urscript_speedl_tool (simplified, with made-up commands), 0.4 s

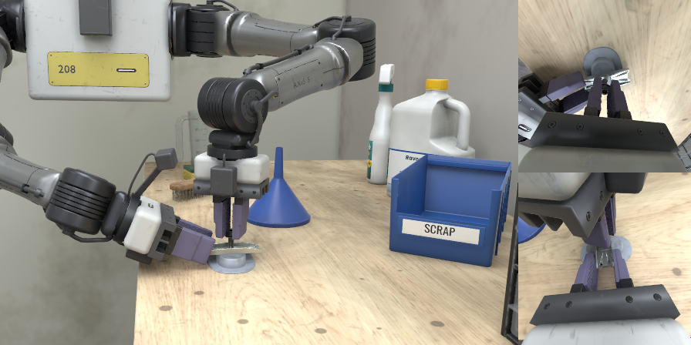R -76 251 747, 90 39 18, 20 0 -98, 27. L -34 226 757, 0 100 0, 97 0 -25, 13. Camera 277, 0 19 98, 100 -2 0

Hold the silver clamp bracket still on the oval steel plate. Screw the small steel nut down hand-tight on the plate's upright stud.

right: speedl(in_tool([0.000, 0.000, 0.000, 0.00, 0.00, 0.00]), a=5)
right: rq_move(196)
left: speedl(in_tool([0.000, 0.000, 0.000, 0.00, 0.00, 0.00]), a=5)
left: rq_move(179)
